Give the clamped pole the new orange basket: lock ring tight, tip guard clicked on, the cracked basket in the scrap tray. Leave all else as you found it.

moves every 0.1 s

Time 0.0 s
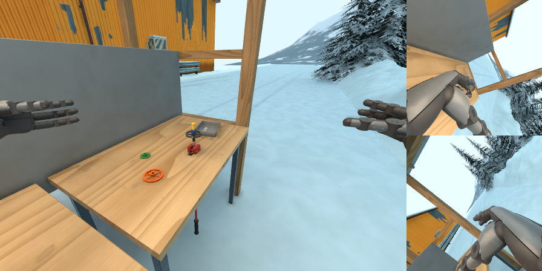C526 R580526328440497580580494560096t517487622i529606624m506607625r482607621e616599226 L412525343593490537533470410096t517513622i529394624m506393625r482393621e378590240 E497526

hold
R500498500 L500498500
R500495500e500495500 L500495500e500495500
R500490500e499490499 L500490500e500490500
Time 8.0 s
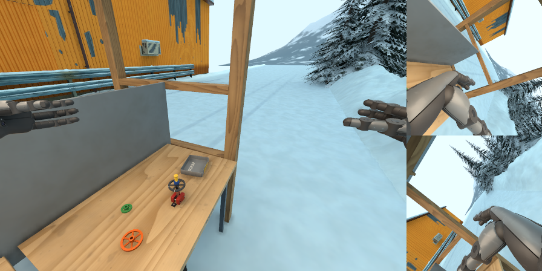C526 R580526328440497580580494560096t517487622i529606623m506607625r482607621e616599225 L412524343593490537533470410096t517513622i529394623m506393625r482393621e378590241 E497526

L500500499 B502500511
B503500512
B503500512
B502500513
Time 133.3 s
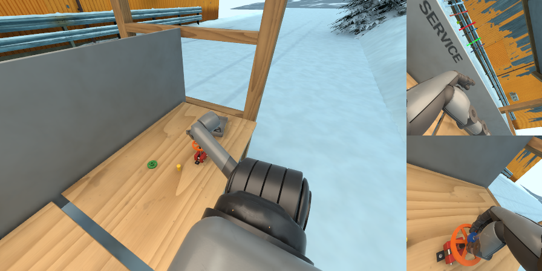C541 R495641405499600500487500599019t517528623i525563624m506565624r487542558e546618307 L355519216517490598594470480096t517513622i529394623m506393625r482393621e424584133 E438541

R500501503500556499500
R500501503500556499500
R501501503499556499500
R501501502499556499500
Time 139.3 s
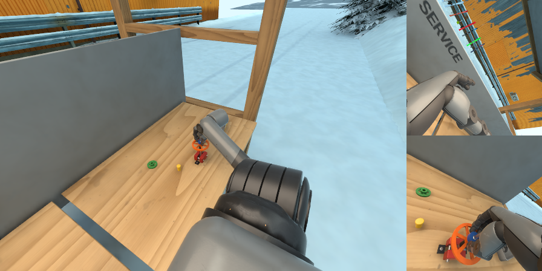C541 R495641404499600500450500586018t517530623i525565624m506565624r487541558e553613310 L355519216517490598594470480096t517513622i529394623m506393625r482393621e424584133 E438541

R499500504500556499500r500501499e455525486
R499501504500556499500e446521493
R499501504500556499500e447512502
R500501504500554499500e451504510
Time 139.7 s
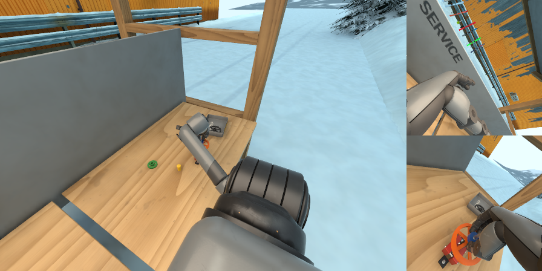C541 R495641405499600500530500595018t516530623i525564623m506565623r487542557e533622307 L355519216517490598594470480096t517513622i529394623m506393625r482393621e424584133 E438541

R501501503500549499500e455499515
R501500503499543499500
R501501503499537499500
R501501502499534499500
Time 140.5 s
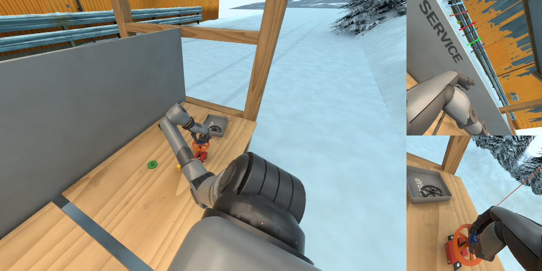C541 R496641406500600501599500517018t510529622i525563623m506566624r486543556e503615318 L355519216517490598593470481096t517513622i529394623m506393625r482393621e424584133 E438541

R502501499499534500500t513535484e458475514
R502501499499533500500e463471516
R502501498498533500500t516535485e469467519
R501500496498526500500t511534485i499491497
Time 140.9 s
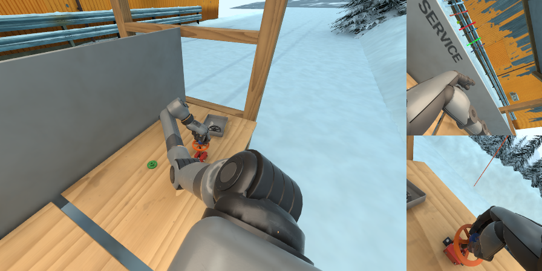C541 R496641406500600501597501474017t514530622i525559622m506567624r486543556e487602324 L355519216517491598594470481096t517513622i529394623m506393625r482393621e424584132 E438541

R500500495499513500500e491487508
hold
hold
hold
Rt506518495i500496499m500490497
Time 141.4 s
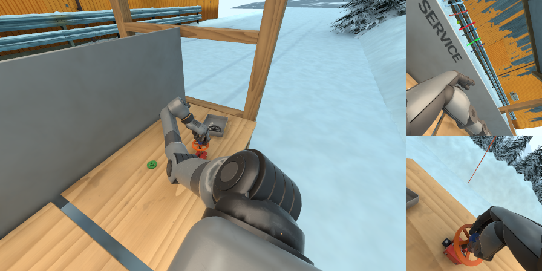C541 R496641406500600501593500464017t515530622i525559622m506567624r486543556e484599326 L355519216517491598593470481096t517513622i529394623m506393625r482393621e424584132 E438541

R500500495499500500500t500499500i500499500m500499500
Ri500501500m500501500
R499501496499499501500t500499500i500502500m500502500e497500498
R499501497499492501500t500500499i500502500m500503500
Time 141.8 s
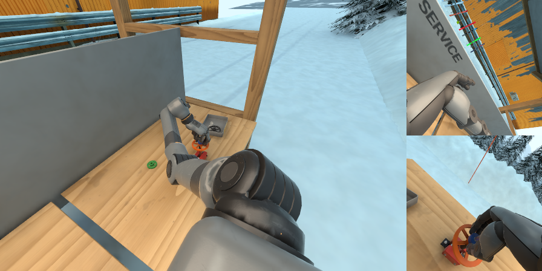C541 R496641406500600501594500465022t515526623i525561623m506568624r486543556e484599326 L355519216517490598594470480096t517513622i529394623m506393625r482393621e424584133 E438541

R499500498499483500500t500499499i500502500m500503500
R499501498499472500500t501491500i501511501m500509500r500499504
R499500499500463501500t502484500i502520501m500514500r500497506
R500500500500459500500t502482501i502523501m500517501r500498507
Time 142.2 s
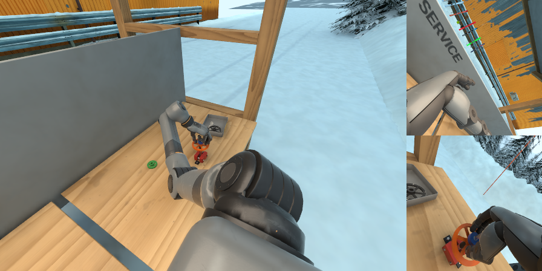C541 R496641406500600501600500503040t516518623i526572624m506577624r487541560e486608317 L355519216517490598593470480096t517513622i529394623m506393625r482393621e424584133 E438541

R500500500500459500500t501483501i502520501m500518501r500499506
R500500500500459500500m500511500r500500504
R500499500500461500500m500504499r500500503
R500493499500474500500
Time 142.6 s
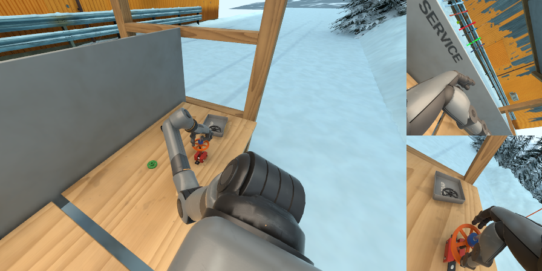C541 R496641406500600500580500560075t517502624i528592625m506593625r487540566e494618306 L355519216517490598593470480096t517513622i529394623m506393625r482393621e424584133 E438541

R500485499500487500500m500499500
R500476500500491500500
R499468500500490500500
R495465497501488501500
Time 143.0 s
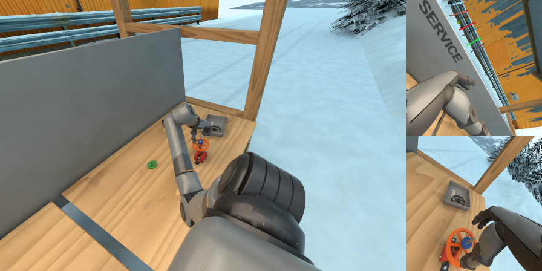C541 R496631406500600501568499574075t517501624i528592625m506592624r487540567e495618306 L355519216517490598594470480096t517513622i529394623m506393625r482393621e424584133 E438541

R491468492503488501500
R483482485507488501500e505508482
R476497479511489502500e519516470
R474506476513489503500e531519465
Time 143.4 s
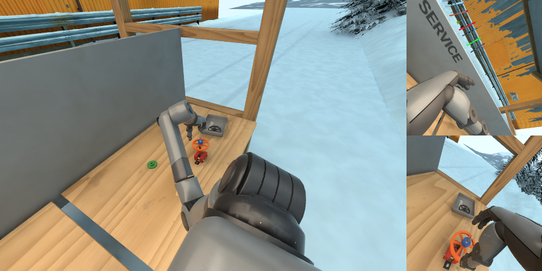C541 R489623400498599511553492584075t517501624i528592625m506592624r487540567e498621299 L355519216517490598594470480096t517513622i529394623m506393625r482393621e424584133 E438541

R475511477513489504500e539517467
R474518477511488503500e547513472
R473526478508486502500e551508481
R477533483500486499500e544503496
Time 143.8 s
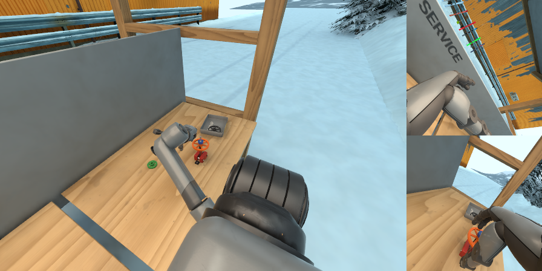C541 R478628391491596525540480590075t517501624i528592625m506592624r487540567e517627287 L355519216518490598593470480096t517513622i529394623m506393625r482393621e424584133 E438541

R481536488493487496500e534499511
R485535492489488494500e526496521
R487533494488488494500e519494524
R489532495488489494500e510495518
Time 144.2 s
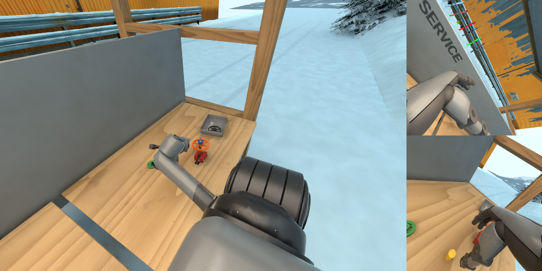C541 R470644386494599514520488597075t517501624i528592625m506592624r487540567e529626294 L355519216517490598594470480096t517513622i529394623m506393625r482393621e424584133 E438541

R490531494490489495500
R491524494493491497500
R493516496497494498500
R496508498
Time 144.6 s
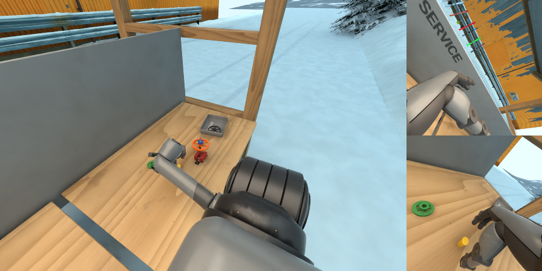C541 R466656382500600500505500600075t517501624i528592625m506592624r487540567e529625297 L355519216517490598594470480096t517513622i529394623m506393625r482393621e424584133 E438541

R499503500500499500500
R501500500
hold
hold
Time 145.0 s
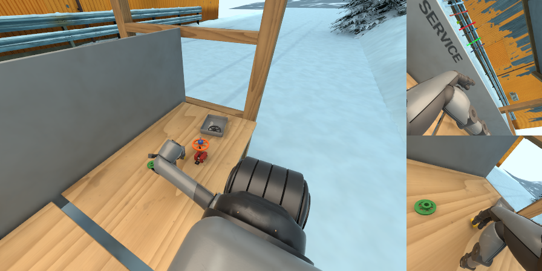C541 R465657382500600500504500600075t517501624i528592625m506592624r487540567e529625296 L355519216517490598594470480096t517513622i529394623m506393625r482393621e424584133 E438541

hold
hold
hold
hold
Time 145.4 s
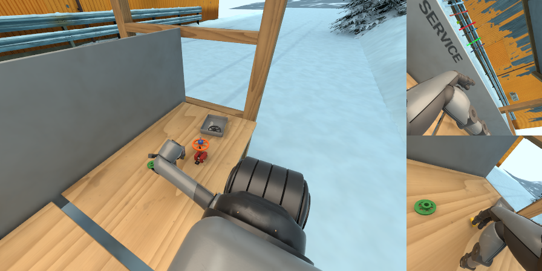C541 R465657382500600500504500600075t517501624i528592625m506592624r487540567e529625296 L355519216517490598594470480096t517513622i529394623m506393625r482393621e424584133 E438541

hold
hold
R501500506501501501500
R502500513503502502500
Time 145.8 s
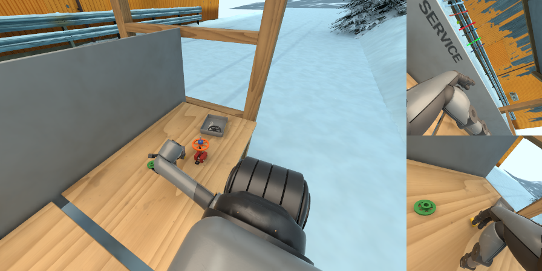C541 R466657383500600501504499600075t517501624i528592625m506592624r487540567e529625297 L355519216517490598594470480096t517513622i529394623m506393625r482393621e424584133 E438541

R503500522506503503500
R504499530507503504500
R503499535501504501500
R502500534494504498500
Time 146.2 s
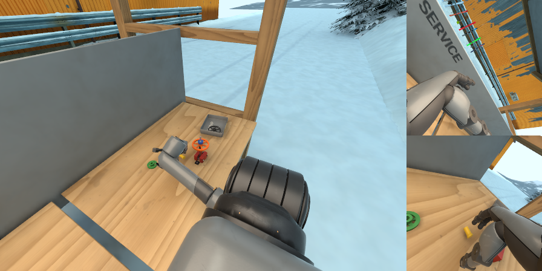C541 R467657396497600507509494599075t517501624i528592625m506592624r487540567e527624302 L355519216517490598594470480096t517513622i529394623m506393625r482393621e424584133 E438541

R502499527494503497500
R502499518497502498500
R501499508
R501499501500501500500
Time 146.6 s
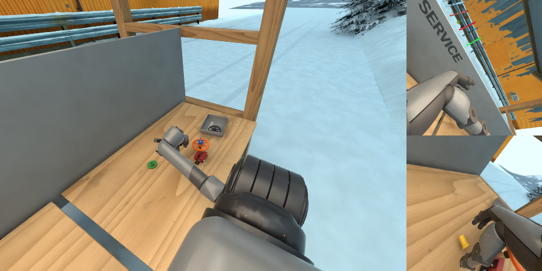C541 R468657404500600500513500599075t517501624i528592625m506592624r487540567e522621310 L355519216517490598593470480096t517513622i529394623m506393625r482393621e424584132 E438541

hold
R500500500
hold
hold
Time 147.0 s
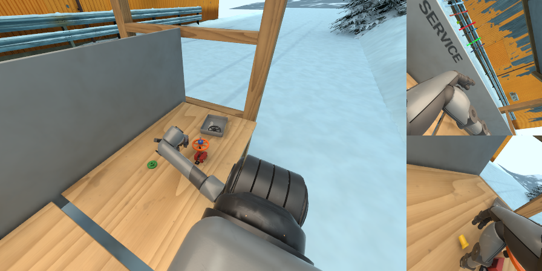C541 R468657404500600501513500599075t517501624i528592625m506592624r487540567e522621310 L355519216517490598594470480096t517513622i529394623m506393625r482393621e424584133 E438541

Rt500499500i500502500m500497500
Rt500495500i501505500m500483494
Rt500490499i501510499m500459476
Rt500488499i501511499m500458459
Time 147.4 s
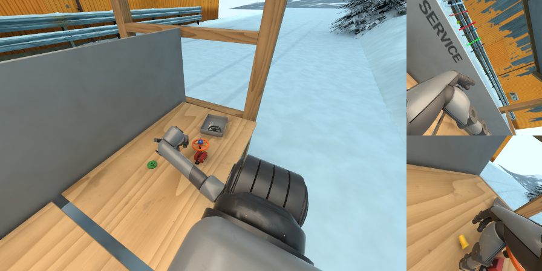C541 R468657404500600501513499599072t517496624i528598625m506571617r487540567e522621310 L355519216517490598594470480096t517513622i529394623m506393625r482393621e424584133 E438541

Rt501491498m500474461
Rt500495499m500491478
Rm500497493
Rm500498495
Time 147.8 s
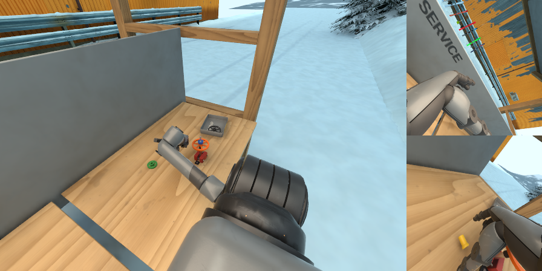C541 R468657404500600501513499599071t517487622i529605624m506544579r487540567e522621310 L355519216517490598594470480096t517513622i529394623m506393625r482393621e424584133 E438541

hold
Rt500502500i499495501m500500497
R500501500499501499500t500507502i499489501
R499501501499504499500t500512502i499485501
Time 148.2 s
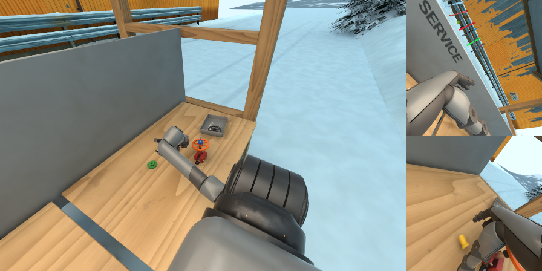C541 R468657404500600500514500599066t517489622i528599625m506544575r487540567e521621310 L355519216517490598594470480096t517513622i529394623m506393625r482393621e424584133 E438541

R499502501500508498500t500514501i499487500
R500504501500512496500i499488500
R499504502499515495500i499488500
R499505503499517495500t500504499i500495500
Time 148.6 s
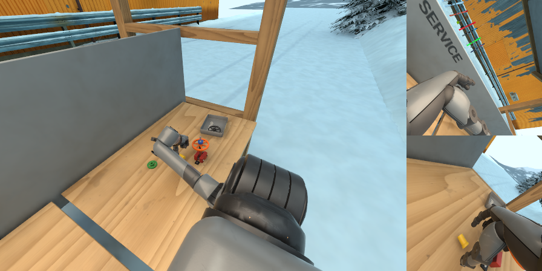C541 R468658404504600499527500596044t517503624i527585625m506544575r487540567e515620312 L355519216517490598594470480096t517513622i529394623m506393625r482393621e424584133 E438541

R499505503499517494500t500509500i500495500
R499505502499517494500t500503500
R499504502499517494500t500512500i499486498m500500498r500500498
R499505503499517494500t499500500i500499500m500500499r500500501
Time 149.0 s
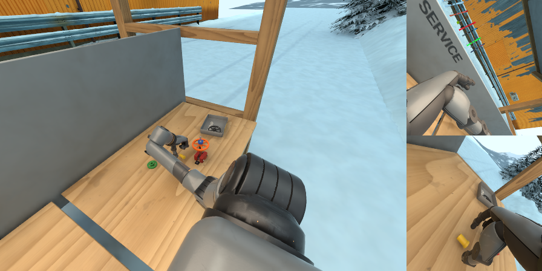C541 R468661405512599495554498584033t517510624i526575625m506544575r487540566e505616316 L355519216517490598594470481096t517513622i529394623m506393625r482393621e424584133 E438541

R499505503499518495500t500502500r500500501
R499505503499518495500t500502500m500500501r500500501
R499504503499516495500t501512499i499489498m500500499r500500498
R499503502499514495500t500501500i500501500m500500501r500500499
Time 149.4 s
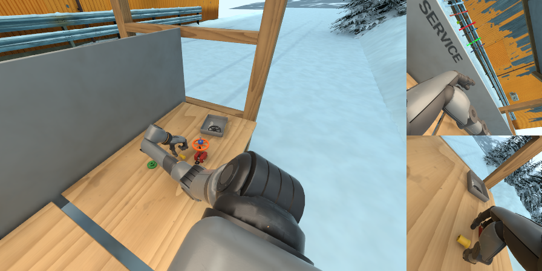C541 R468663407518598489574494567027t517515624i526575625m506544574r487540566e494609322 L355519216517490598594470481096t517513622i529394623m506393625r482393621e424584133 E438541

R499503501499511496500t500499500i500503500r500500501
R500502500499507498500t500497500r500500501
R500501500500503499500t500499500
hold
